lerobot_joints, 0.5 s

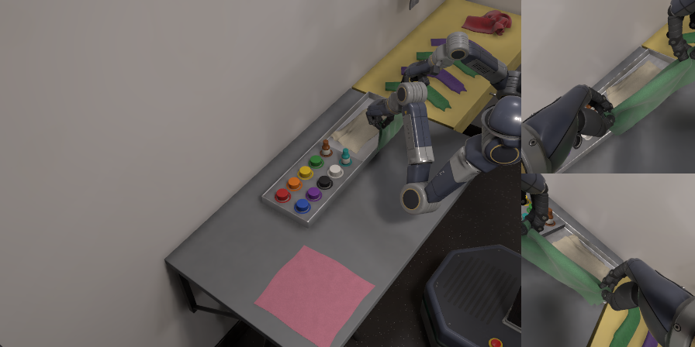R joints 27 39 -50 110 20 -98 30, 493 -102 961, -1 5 -100, 99 12 0, 0, tips 15 43 122, 25 54 126, 7 59 124, -10 43 56, -22 42 51. L joints 25 39 -50 110 18 -98 31, 492 95 958, -1 -5 -100, -99 12 0, 0, tips 17 -44 122, 24 -57 126, 5 -52 123, -10 -43 56, -22 -41 51. Torso joints 582. Base. Camera -198 1307 2207, 51 -47 -72, -75 -65 -11
{"right_j1.pos": 26.7, "right_j2.pos": 39.2, "right_j3.pos": -50.4, "right_j4.pos": 110.4, "right_j5.pos": 19.9, "right_j6.pos": -97.6, "right_j7.pos": 30.3, "right_grip.pos": 0, "right_thumb_x.pos": 15.1, "right_thumb_y.pos": 42.9, "right_thumb_z.pos": 122.5, "right_index_x.pos": 25.1, "right_index_y.pos": 54.2, "right_index_z.pos": 125.6, "right_middle_x.pos": 6.6, "right_middle_y.pos": 58.8, "right_middle_z.pos": 123.7, "right_ring_x.pos": -10.2, "right_ring_y.pos": 43.0, "right_ring_z.pos": 56.3, "right_little_x.pos": -22.0, "right_little_y.pos": 41.8, "right_little_z.pos": 51.0, "left_j1.pos": 24.8, "left_j2.pos": 38.7, "left_j3.pos": -49.9, "left_j4.pos": 110.2, "left_j5.pos": 18.3, "left_j6.pos": -97.9, "left_j7.pos": 30.9, "left_grip.pos": 0, "left_thumb_x.pos": 16.9, "left_thumb_y.pos": -44.1, "left_thumb_z.pos": 121.9, "left_index_x.pos": 23.8, "left_index_y.pos": -57.0, "left_index_z.pos": 125.6, "left_middle_x.pos": 5.0, "left_middle_y.pos": -52.3, "left_middle_z.pos": 123.0, "left_ring_x.pos": -9.9, "left_ring_y.pos": -43.0, "left_ring_z.pos": 55.8, "left_little_x.pos": -21.6, "left_little_y.pos": -41.5, "left_little_z.pos": 50.9, "t1.pos": 581.6, "forward.pos": 0.0, "left.pos": 0.0, "turn_left.pos": 0.0}

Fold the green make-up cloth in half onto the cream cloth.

{"right_j1.pos": 26.9, "right_j2.pos": 38.7, "right_j3.pos": -50.7, "right_j4.pos": 110.2, "right_j5.pos": 19.5, "right_j6.pos": -96.9, "right_j7.pos": 30.0, "right_grip.pos": 0, "right_thumb_x.pos": 18.1, "right_thumb_y.pos": 64.5, "right_thumb_z.pos": 112.3, "right_index_x.pos": 20.2, "right_index_y.pos": 39.8, "right_index_z.pos": 119.5, "right_middle_x.pos": 5.8, "right_middle_y.pos": 50.3, "right_middle_z.pos": 119.6, "right_ring_x.pos": -10.3, "right_ring_y.pos": 43.2, "right_ring_z.pos": 56.2, "right_little_x.pos": -21.6, "right_little_y.pos": 41.9, "right_little_z.pos": 50.8, "left_j1.pos": 25.2, "left_j2.pos": 38.0, "left_j3.pos": -50.1, "left_j4.pos": 110.0, "left_j5.pos": 17.9, "left_j6.pos": -97.2, "left_j7.pos": 30.5, "left_grip.pos": 0, "left_thumb_x.pos": 17.9, "left_thumb_y.pos": -63.7, "left_thumb_z.pos": 112.6, "left_index_x.pos": 20.5, "left_index_y.pos": -41.8, "left_index_z.pos": 119.4, "left_middle_x.pos": 5.0, "left_middle_y.pos": -44.1, "left_middle_z.pos": 118.4, "left_ring_x.pos": -10.0, "left_ring_y.pos": -43.3, "left_ring_z.pos": 55.6, "left_little_x.pos": -20.9, "left_little_y.pos": -40.7, "left_little_z.pos": 51.5, "t1.pos": 581.6, "forward.pos": -0.1, "left.pos": 0.0, "turn_left.pos": 0.0}
